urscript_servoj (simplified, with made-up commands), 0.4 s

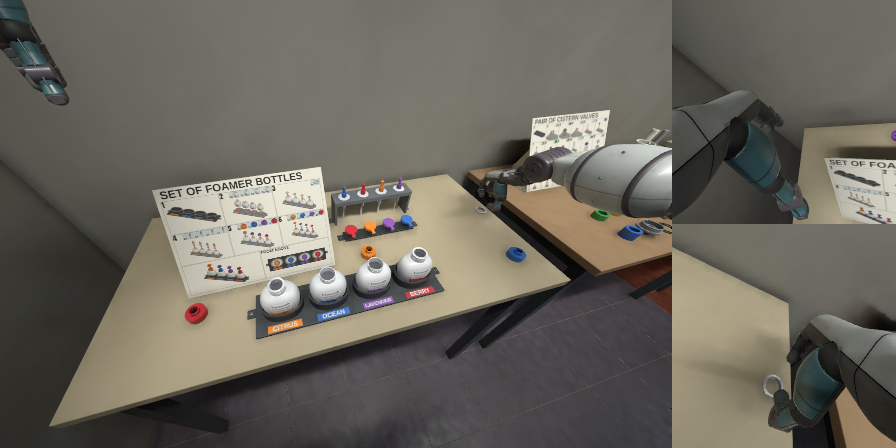R joints 110 78 -101 75 80 -37 22, 735 -751 46, 0 0 -100, 96 -29 0, 31, tips 24 23 135, 24 94 136, 8 54 93. L joints -4 131 52 107 91 -83 79, 699 300 502, -1 0 -100, -85 -52 1, 119, tips 21 14 152, 30 -130 154, 6 -130 154. Torso joints 442. Base. Head -14 44. Camera 214 -20 581, 70 -18 -69, -25 -97 0
right: servoj([1.9160, 1.3662, -1.7622, 1.3059, 1.3931, -0.6434, 0.3754])
right: rq_move(189)
right: set_thumb([0.024, 0.023, 0.135])
right: set_index([0.024, 0.094, 0.136])
right: set_middle([0.008, 0.054, 0.093])
left: servoj([-0.0731, 2.2893, 0.9016, 1.8701, 1.5848, -1.4521, 1.3757])
left: rq_move(0)
left: set_thumb([0.021, 0.014, 0.152])
left: set_index([0.030, -0.130, 0.154])
left: set_middle([0.006, -0.130, 0.154])
set_torso([0.442])
set_base([0.000, 0.000, 0.0000])
set_head([-0.2512, 0.7607])

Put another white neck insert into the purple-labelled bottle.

right: servoj([1.9083, 1.3631, -1.7626, 1.3011, 1.3967, -0.6362, 0.3742])
right: rq_move(193)
right: set_thumb([0.024, 0.025, 0.135])
right: set_index([0.024, 0.091, 0.136])
right: set_middle([0.008, 0.054, 0.091])
set_base([0.000, 0.000, 0.0001])
